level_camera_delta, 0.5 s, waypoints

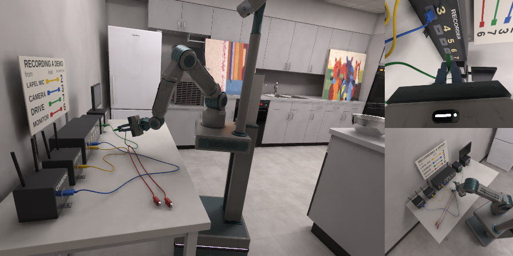R -372 357 1047, -93 32 21, -29 -95 14, 10. Base. Camera 470, 2 29 96, 100 -8 0

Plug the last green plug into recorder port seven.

R433520542530529510490 B500500500
